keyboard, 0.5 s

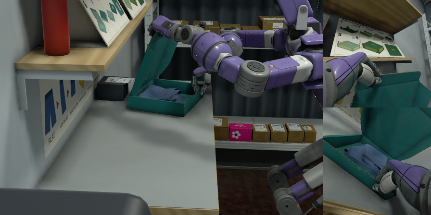R 160 617 1976, -10 99 3, -96 -10 26, 0, tips 16 40 124, 21 52 124, 6 51 125, -13 49 122. L -10 351 1892, -27 53 81, 72 67 -20, 0, tips 14 -39 124, 22 -52 126, 4 -51 125, -12 -49 121. Base. Camera 655, 0 33 94, 100 -1 0

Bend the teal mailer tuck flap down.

L> a1 f7 w2 i5 j15 thumb 3 -11 -7 index 0 7 -5 middle 1 3 -2 ring 0 1 0
